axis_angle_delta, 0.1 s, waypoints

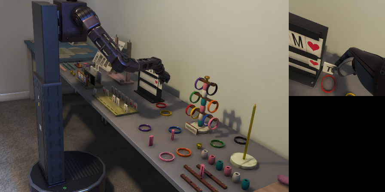R 577 -215 150, 6 37 -93, 99 -13 2, 0, tips 12 32 105, 14 44 106, 6 37 55, -8 34 49, -18 34 44. Base. Camera -499 -1739 738, 49 80 -35, 86 -51 6

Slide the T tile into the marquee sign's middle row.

position: 0.3 0.1 0.0; rotation: -0.48 -0.76 -0.45 0.2; gripper: 0.1; thumb: 0.1 0.8 -0.2; index: 0.1 -0.7 -0.2; middle: 0.0 0.0 0.1; ring: 0.0 -0.1 0.1; little: 0.0 -0.1 0.1
base: 0.0 0.1 0.0
